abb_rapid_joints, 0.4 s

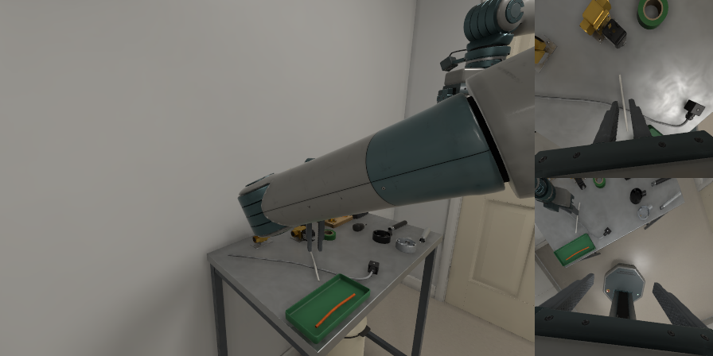R joints 116 9 -94 110 -66 82 -81, 439 65 1248, 0 0 -100, 0 -100 0, 128. L joints 54 43 -58 84 64 -92 29, 650 350 912, -1 0 -100, -7 -100 0, 23. Torso joints 841. Camera -71 541 1326, 97 -5 -24, -6 -100 -2
T_ROB_R: MoveAbsJ [116.2,8.6,-93.7,110.4,-65.6,81.7,-80.8], vmax, fine, tool0;
T_ROB_R: g_MoveTo 128.0;
T_ROB_L: MoveAbsJ [54.1,42.9,-58.4,84.0,64.4,-92.4,29.2], vmax, fine, tool0;
T_ROB_L: g_MoveTo 22.7;
Set_torso [841.4];

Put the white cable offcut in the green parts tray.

T_ROB_R: MoveAbsJ [116.1,8.6,-93.7,110.3,-65.6,81.8,-80.9], vmax, fine, tool0;
T_ROB_L: MoveAbsJ [53.2,42.6,-58.8,83.3,63.3,-90.7,28.4], vmax, fine, tool0;
